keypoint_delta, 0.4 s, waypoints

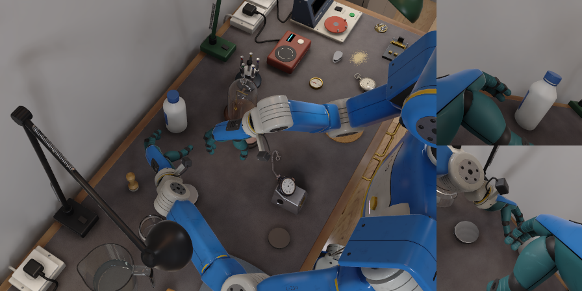R 16 1147 697, 0 100 1, -95 -1 31, 65, tips 15 7 125, 24 87 125, 7 87 126. L -133 1223 777, 40 43 81, 89 0 -45, 85, tips 15 3 125, 22 -97 125, 4 -97 125. Camera 1309, -1 85 53, 100 1 0

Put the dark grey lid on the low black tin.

R553510432509499539492500456t500497500i500502500m500502500 L500500500495500501503500497t500500500i500501500m500501500
